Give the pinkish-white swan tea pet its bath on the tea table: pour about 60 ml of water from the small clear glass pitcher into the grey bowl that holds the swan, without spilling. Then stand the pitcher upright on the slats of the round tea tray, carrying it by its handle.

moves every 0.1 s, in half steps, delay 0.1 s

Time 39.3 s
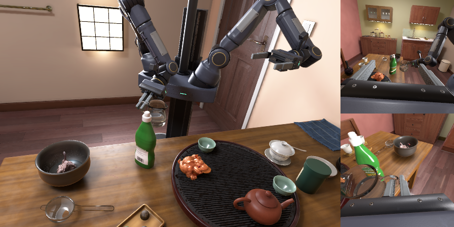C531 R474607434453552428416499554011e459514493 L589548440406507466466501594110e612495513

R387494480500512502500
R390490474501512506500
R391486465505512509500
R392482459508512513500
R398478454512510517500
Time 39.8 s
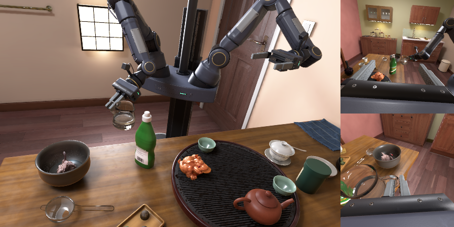C531 R445605426443551436423492563011e447513499 L589548440406507466466501594110e612495513

R403476452515510520500
R407474447515512522500
R412476444515512522500
R418476442517510520500
R426478443517508520500
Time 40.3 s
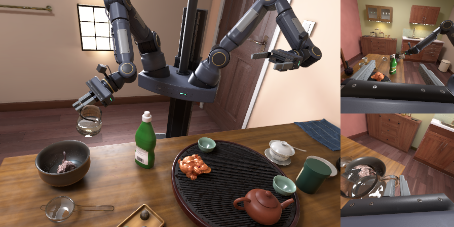C531 R420600412427547450434468568011e445517496 L589548440406507466466501594110e612495513

R435478446519508520500
R445482450519508520500
R457484459516506518500
R466486468514504514500
R477488477509502511500
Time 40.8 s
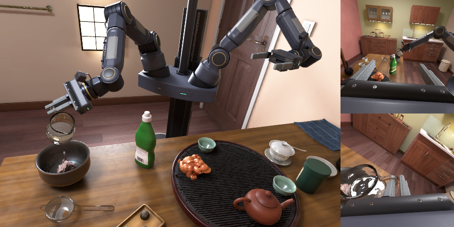C531 R404596399416540463446446565011e447528487 L589548440406507466466501594110e612495513

R484494486505502507500
R493498495502500504500
hold
hold
R500496502498500500500
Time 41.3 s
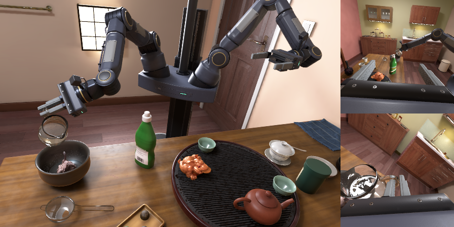C531 R401595396414538466449441562011e449533484 L589548440406507466466501594110e612495513

hold
hold
hold
hold
hold
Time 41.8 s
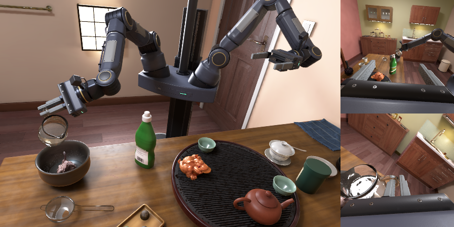C531 R402595396414538466449441562011e449533484 L589548440406507466466501594110e612495513

hold
hold
hold
hold
hold
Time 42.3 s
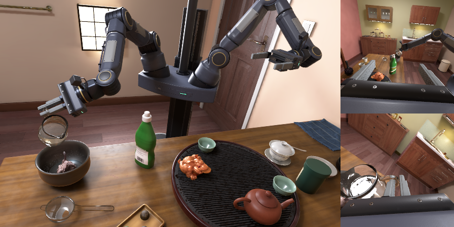C531 R402595396414538466449441562011e449533484 L589548440406507466466501594110e612495513

R500494502500502504500
R502492502505502507500
R504490500509500509500
R506488497511500511500
R506488497509500511500
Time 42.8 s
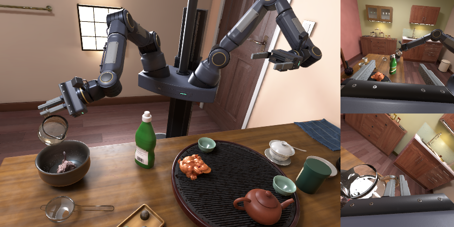C531 R402593395412535468453435560011e450534483 L589548440406507466466501594110e612495513

R504492498509500511500
R502490498509500509500
R504492498509500509500
R506492497507500507500
R506494499507500507500
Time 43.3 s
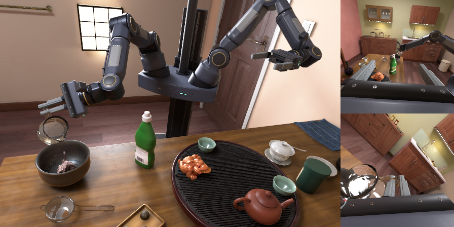C531 R403592394409529471460425553011e454537480 L589548440406507466466501594110e612495513

R502494500505500507500
R502494500505500507500
R502494498505500505500
R502494500505500505500
R502496500504500503500
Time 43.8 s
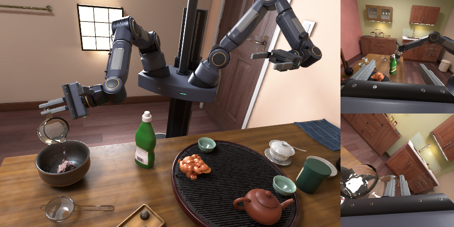C531 R404591393407525473464420549011e456540479 L589548440406507466466501594110e612495513

hold
hold
hold
hold
hold
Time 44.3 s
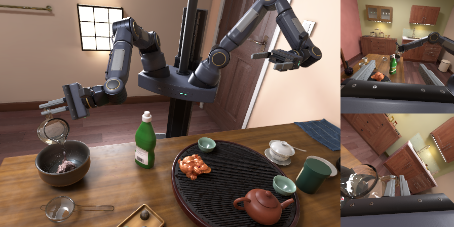C531 R405591393407525474465419547011e457541478 L589548440406507466466501594110e612495513

R500496502500500502500
hold
hold
hold
hold
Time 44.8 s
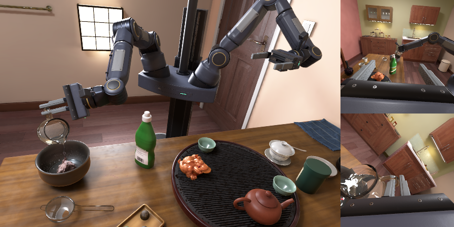C531 R405591393406524474466418547011e457541478 L589548440406507466466501594110e612495513

hold
hold
R499498504498500498500
R497498506496500497500
R493500509491500493500
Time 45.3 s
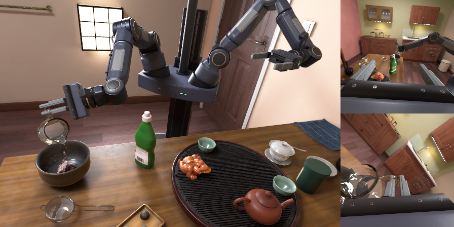C531 R405591393407524474466419547011e457541478 L589548440406507466466501594110e612495513

R491504511486500486500
R490508513479500480500
R488512514475500477500
R488516514473500475500
R489516511475500475500
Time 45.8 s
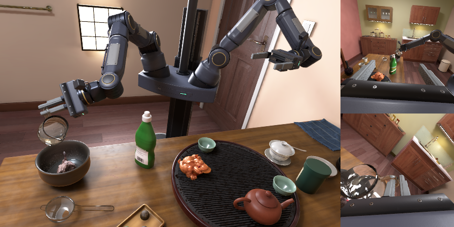C531 R402593395411533469454434559011e452536482 L589548440406507466466501594110e612495513

R491516511477500477500
R495512509482500482500
R499508506486500486500
R500502502
hold
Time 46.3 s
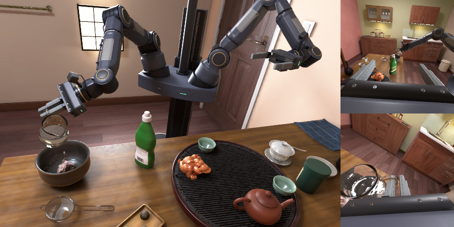C531 R401597397418542462444453569011e446532486 L589548440406507466466501594110e612495513

R498498502498500500500
R499498504
hold
hold
hold
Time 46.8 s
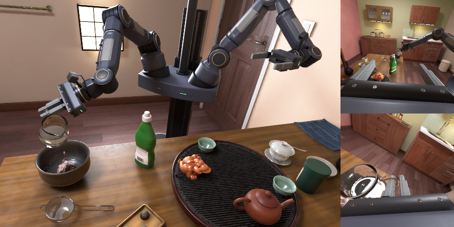C531 R401597397418542462444453569011e445532486 L589548440406507466466501594110e612495513

hold
hold
hold
hold
hold
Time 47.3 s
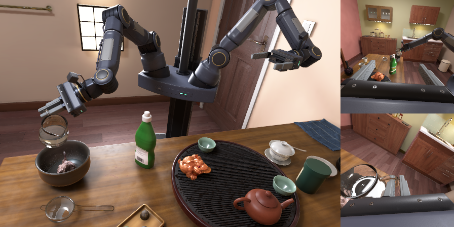C531 R401597397418542462445453569011e445532486 L589548440406507466466501594110e612495513

R500498504498500498500
R509500511493498493500
R519502520491498489500
R532506532486496484500
R544510543481492480500
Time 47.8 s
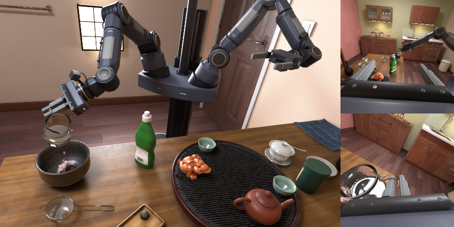C531 R404598399420544459441459570011e444529488 L589548440406507466466501594110e612495513

R555510554479490480500
R566510560481490480500
R576510561481488478500
R582510562481488478500
R586510560483488480500
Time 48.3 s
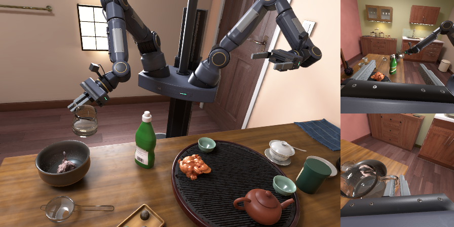C531 R420601413434549443429483568011e442517498 L589548440406507466466501594110e612495513

R592508557486488482500
R595504553490488485500
R601500552493488489500
R598496544495490495500
R604494539498488496500
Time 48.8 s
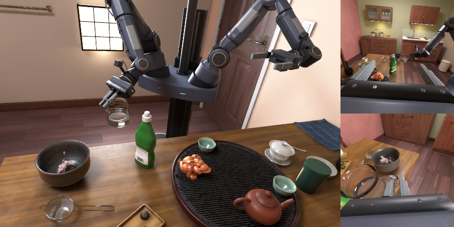C531 R445603427447551432421499561011e443511503 L589548440406507466466501594110e612495513

R609494531500488498500
R608494523500488500500e554496479
R611494514498488500500
R612496508498488498500
R615496500500488498500
